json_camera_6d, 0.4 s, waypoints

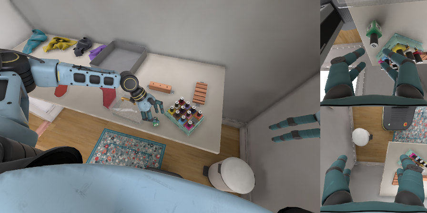R 397 88 347, 2 53 85, -97 -19 14, 112, tips 19 -66 131, 19 66 131, -19 66 131, -19 -66 131. L -16 45 601, 47 64 61, 43 -77 47, 37, tips 19 27 131, 19 -27 131, -19 -27 131, -19 26 131. Base. Camera 641, -2 -53 -85
{"right": {"position": [0.397, 0.088, 0.347], "rotation": [-0.231, 0.827, -0.513, -0.973, -0.187, 0.136], "gripper": 0.112, "thumb": [0.019, -0.066, 0.131], "index": [0.019, 0.066, 0.131], "middle": [-0.019, 0.066, 0.131], "ring": [-0.019, -0.066, 0.131]}, "left": {"position": [-0.016, 0.045, 0.601], "rotation": [-0.770, -0.045, 0.637, 0.432, -0.770, 0.469], "gripper": 0.037, "thumb": [0.019, 0.027, 0.131], "index": [0.019, -0.027, 0.131], "middle": [-0.019, -0.027, 0.131], "ring": [-0.019, 0.026, 0.131]}, "base": [0.000, 0.000, 0.000]}

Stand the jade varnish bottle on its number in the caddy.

{"right": {"position": [0.397, 0.088, 0.347], "rotation": [-0.231, 0.827, -0.513, -0.973, -0.188, 0.135], "gripper": 0.112, "thumb": [0.019, -0.066, 0.131], "index": [0.019, 0.066, 0.131], "middle": [-0.019, 0.066, 0.131], "ring": [-0.019, -0.066, 0.131]}, "left": {"position": [-0.015, 0.052, 0.614], "rotation": [-0.769, -0.048, 0.638, 0.436, -0.769, 0.468], "gripper": 0.019, "thumb": [0.019, 0.019, 0.130], "index": [0.019, -0.019, 0.131], "middle": [-0.019, -0.019, 0.130], "ring": [-0.019, 0.019, 0.130]}, "base": [0.000, 0.000, 0.000]}
